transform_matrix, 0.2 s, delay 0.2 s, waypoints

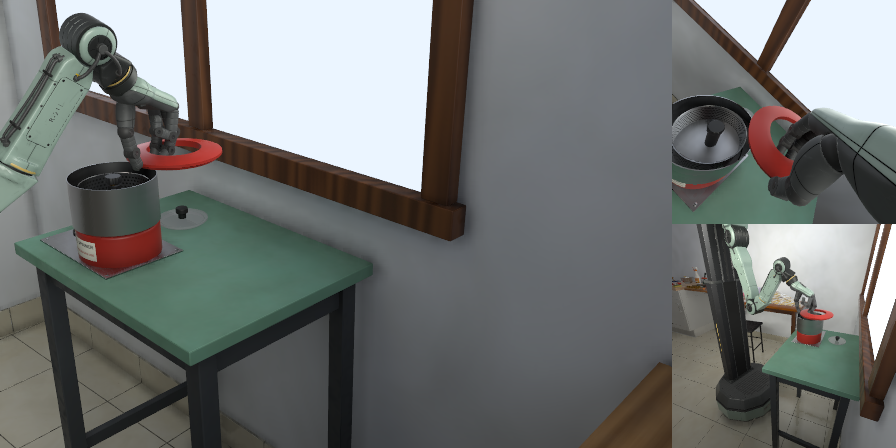R 542 49 244, 1 0 -100, 90 44 1, 34, tips 20 27 148, 31 80 150, 9 80 149, -13 52 67. Base. Camera 123 -1232 665, 50 77 -39, 84 -54 1
matrix: -0.436 0.900 0.010 0.542 0.900 0.436 0.004 0.049 0.000 0.011 -1.000 0.244; gripper: 0.034; thumb: 0.020 0.027 0.148; index: 0.031 0.080 0.150; middle: 0.009 0.080 0.149; ring: -0.013 0.052 0.067
base: 0.000 0.000 0.000

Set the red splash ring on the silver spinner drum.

matrix: -0.397 0.918 0.001 0.500 0.918 0.397 0.001 0.088 0.000 0.001 -1.000 0.255; gripper: 0.020; thumb: 0.022 0.047 0.144; index: 0.030 0.069 0.148; middle: 0.008 0.072 0.146; ring: -0.013 0.051 0.067
